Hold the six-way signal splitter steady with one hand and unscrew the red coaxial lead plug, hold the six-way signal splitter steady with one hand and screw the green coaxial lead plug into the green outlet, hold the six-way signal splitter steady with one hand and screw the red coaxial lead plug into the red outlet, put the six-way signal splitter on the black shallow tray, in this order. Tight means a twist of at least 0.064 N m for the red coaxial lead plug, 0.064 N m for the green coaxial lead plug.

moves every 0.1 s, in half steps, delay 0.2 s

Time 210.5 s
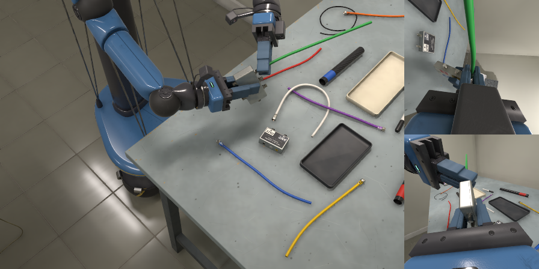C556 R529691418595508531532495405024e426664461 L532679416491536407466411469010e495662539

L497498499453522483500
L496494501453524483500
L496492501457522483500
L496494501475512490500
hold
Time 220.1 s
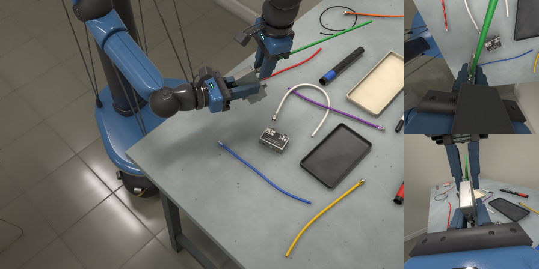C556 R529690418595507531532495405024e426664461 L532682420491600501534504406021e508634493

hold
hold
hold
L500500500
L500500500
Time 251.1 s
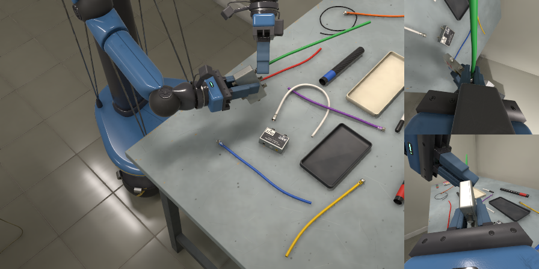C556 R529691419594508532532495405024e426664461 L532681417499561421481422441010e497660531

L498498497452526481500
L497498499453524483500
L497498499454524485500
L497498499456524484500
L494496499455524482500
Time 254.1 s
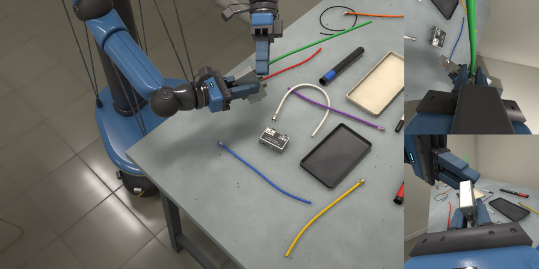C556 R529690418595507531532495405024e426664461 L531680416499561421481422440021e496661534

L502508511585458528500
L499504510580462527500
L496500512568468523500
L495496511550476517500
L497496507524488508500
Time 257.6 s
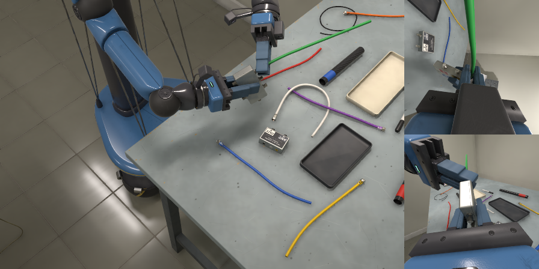C556 R529690419595507531531495405024e426664461 L532680416493540409468412464011e495662538

R500498500 L498500501500500500511
hold
hold
hold
hold
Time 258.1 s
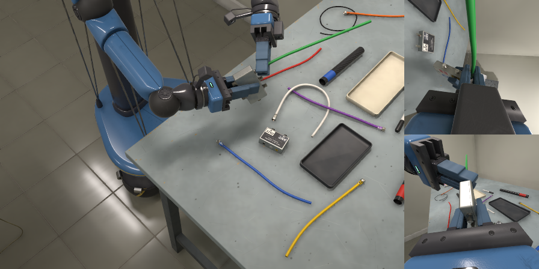C556 R529690418595507531531496405024e426664461 L531680416493541409468413463011e495662538

hold
hold
R498498501497500499500
hold
L500498500
hold
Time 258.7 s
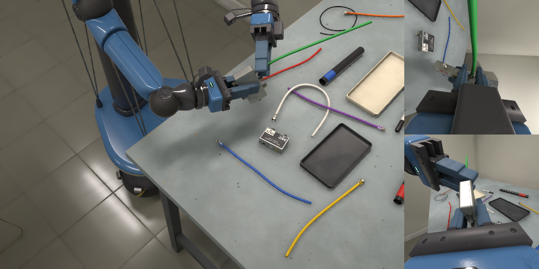C556 R529690418595507531531495405024e426664461 L531680416493540409468412464022e495662538

hold
L492492524
L486488548
L486496552505496504500
L489506545512492507500
L497520535521486510500
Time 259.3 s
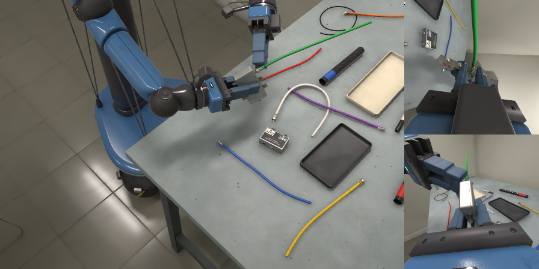C556 R529690418595507531531495405024e426664461 L530678423493541409469413463022e493664543

R502500499503500501500 L504532528528482513500
R501498497508496502500 L506540527533480517500
R498492494514492503500 L505546533538476521500
R496490493519488507500 L506546534539474520500
R496488493525486510500 L504546536539474520500
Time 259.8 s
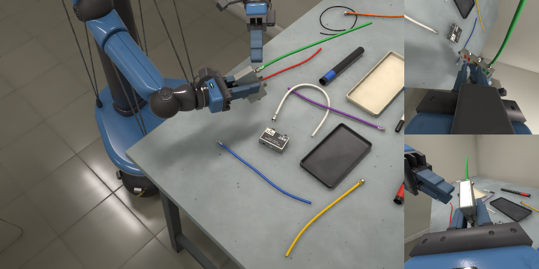C556 R529690418594506533533500406024e427664460 L530686432500562421487422439022e490664547

R496486493528486510500 L504546536539476520500
R497484492528486510500 L505546537539476520500
R496484491528484510500 L505546537539474520500
R496484491530484509500 L503546537539474520500
R496486491530486509500 L501542538539476520500
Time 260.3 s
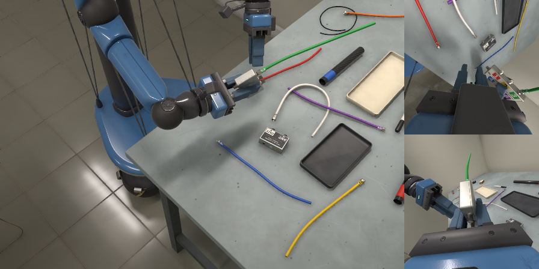C556 R528686416588505547544526414024e431662453 L531699442502587450519451415022e492663542

R496484491528486510500 L501540538538476521500
R495484492527484508500 L501536535534478519500
R495484492529484507500 L500534529530480516500
R496484491530484509500 L500540522525484512500
R496484491528484510500 L499548517517490508500
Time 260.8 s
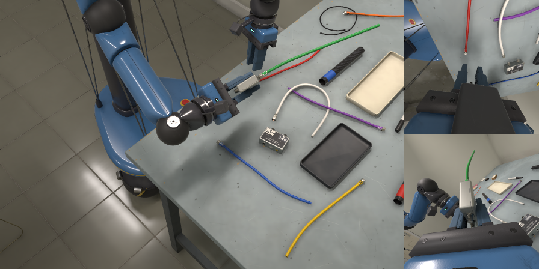C556 R526683413580497560552552433024e437658442 L532711452492598483545488412022e497661533

R496484491525486510500 L499550510508496504500
R496484493524488508500 L499546503503498501500
R497486495520490506500 L500526500
R498490497515492505500 L498508501
R499494498
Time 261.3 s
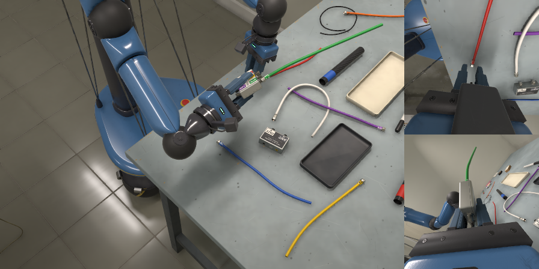C556 R525678411571486569554573458024e445650430 L532724455488599493552500414022e500659529

hold
R498498501500500500500 L500498500
hold
hold
hold
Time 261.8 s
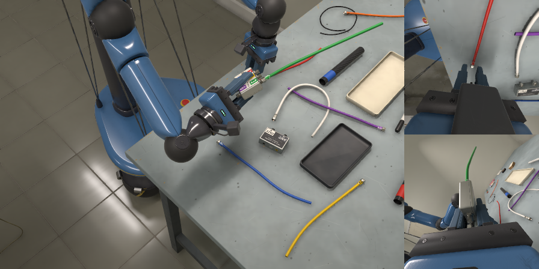C556 R525678410570485569554575461024e445649429 L532724455488599493551500414022e500659529

hold
hold
hold
L502516499500504500500
L505532497500508500500
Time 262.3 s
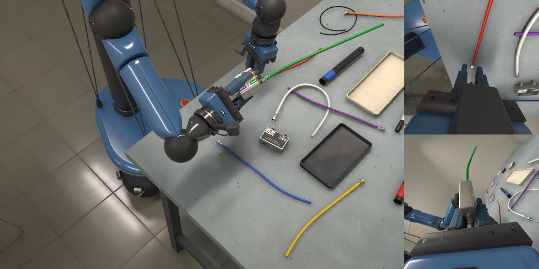C556 R525678410570485569554575461024e445649429 L532724455488599493551500414022e500659529

L503534498500506500500
L502528499
L500520500
L500514500
L498508501
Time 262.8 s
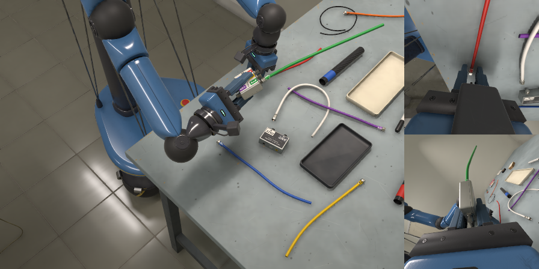C556 R525678410570485569554575461024e445649429 L533732454488599494548500412022e501658527

hold
hold
L500500500500502500478
hold
hold
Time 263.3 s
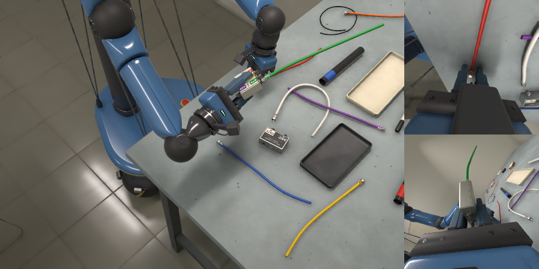C556 R525678410570485569554575461024e445649429 L533733455488599493548500412022e501658526

hold
hold
hold
hold
hold
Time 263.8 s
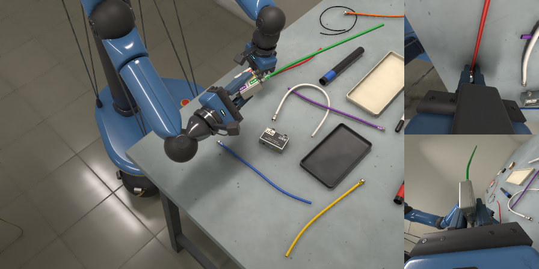C556 R525678410570485569554575461024e445649429 L533733455488599494547500412012e501658526

L500476500501500497500
L500448500504500492500
L498426501509500485500
L500414500513500477500
L500408486512502475500
L502406467509506477500
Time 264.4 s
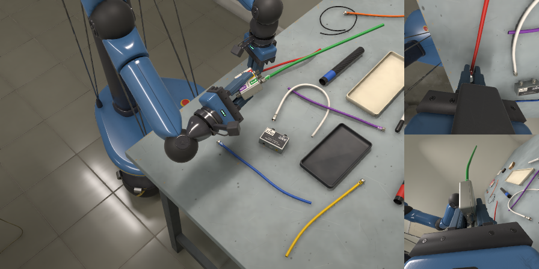C556 R525678410570485569554575461024e445649429 L533721454497600498547499412012e499659527

L504410452507508481500
L506414441503510483500
L507418438500510486500
L505418439500510486500
L505416439500510486500
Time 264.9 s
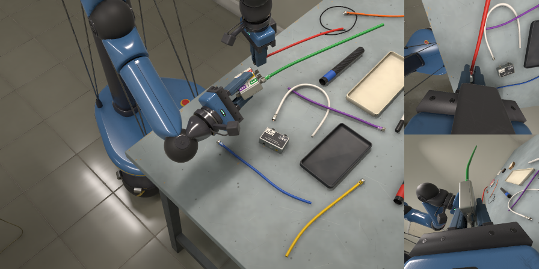C556 R525678410570485569554575461024e445649429 L534694441517598503540495408012e498652513

L505418442500510486500
L505430449501510487500
L505444456503506491500
L501466466508500495500
L498490475514496500500
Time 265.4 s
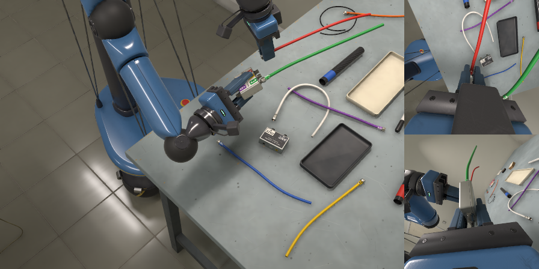C556 R525678410570485569554575461024e445649429 L535675427529596502532492405012e499644501

L496510483522492505500
L495522489525488510500
L495524492523486509500
L496518493519488507500
L496508498511494505500
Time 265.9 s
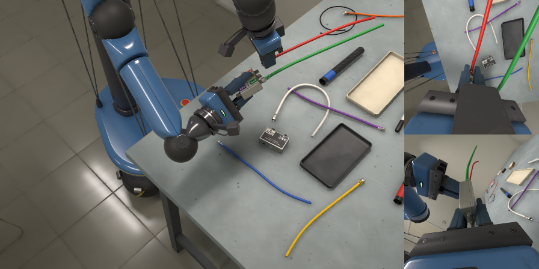C556 R525678410570485569554575461024e445649429 L535675421525594522538511408012e501629487

hold
L499500503
hold
hold
hold
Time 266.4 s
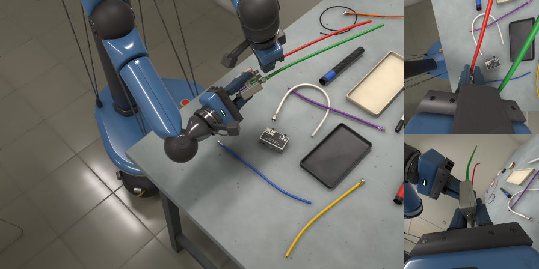C556 R525678410570485569554575461024e445649429 L534677420521593529541519411012e503619481

hold
hold
hold
hold
hold
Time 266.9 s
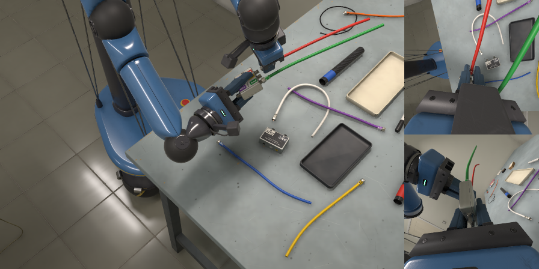C556 R525678410570485569554575461024e445649429 L534677420521593529541519411012e503619481

hold
L500500500502500499500
hold
L498498501
hold
